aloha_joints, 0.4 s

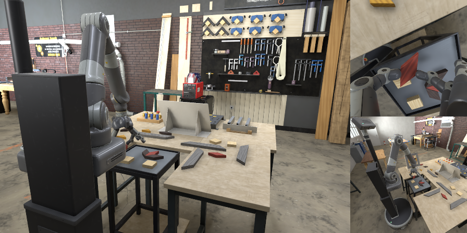R joints -30 22 -12 132 0 30 31, 436 122 69, 2 -2 -100, 89 -45 3, 32, tips 0 -29 158, 30 115 165, 0 26 160, -30 115 165. Torso joints 800. Base. Camera -596 -610 543, 90 36 -24, 38 -93 1
[-0.521, 0.390, -0.211, 2.297, -0.003, 0.525, 0.542, 0.21, 0.000, -0.029, 0.158, 0.030, 0.115, 0.165, 0.000, 0.026, 0.160, -0.030, 0.115, 0.165, 0.800, 0.000, 0.000, 0.000]

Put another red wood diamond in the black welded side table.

[-0.246, 0.433, -0.103, 2.255, -0.069, 0.488, 0.048, 0.19, 0.000, -0.028, 0.157, 0.030, 0.116, 0.164, 0.000, 0.024, 0.159, -0.030, 0.115, 0.165, 0.800, 0.000, 0.000, 0.000]
